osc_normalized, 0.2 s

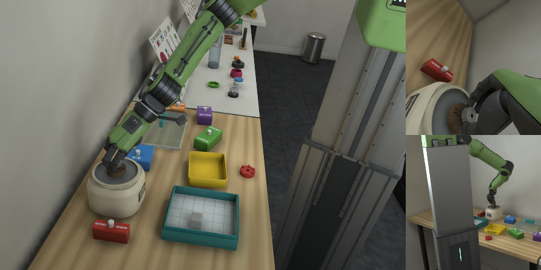R 318 -503 143, 8 -42 -91, 99 12 3, 24, tips 15 26 124, 24 65 125, 6 65 125, -10 43 56. Base. Camera 806 9 683, -74 -41 -54, -53 84 10

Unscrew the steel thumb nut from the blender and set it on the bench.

[0.006, -0.004, 0.001, 0.161, -0.029, -0.585, 0.37, -0.001, -0.023, 0.002, 0.002, 0.022, 0.002, 0.000, 0.022, 0.002, 0.000, 0.000, 0.000, 0.000, 0.000, 0.000]
